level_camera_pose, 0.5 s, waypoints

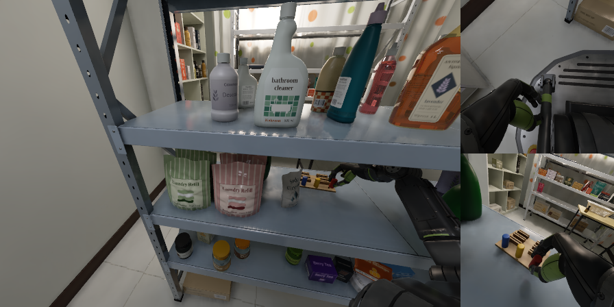R 454 431 530, -34 92 19, 3 -19 98, 13, tips 15 34 125, 23 61 125, 7 63 125, -10 42 57, -22 41 51. L -181 967 -140, 56 82 -4, 73 -52 -44, 17, tips 15 -30 124, 23 -62 125, 6 -63 125, -10 -41 66, -21 -39 60. Base. Head -29 29. Camera 1286, 0 48 88, 100 0 0
R613608382466592519503481598013t500500500i500500500m500500500r500500500l500500500 L455742215556582496573448456017t500500500i500500500m500500500r500500500l500500500 B500500500 E500500

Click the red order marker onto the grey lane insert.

R609608358466592519503481598000t502523491i498490497m499488494r500502499 L455742215557582496573448456018i500499500
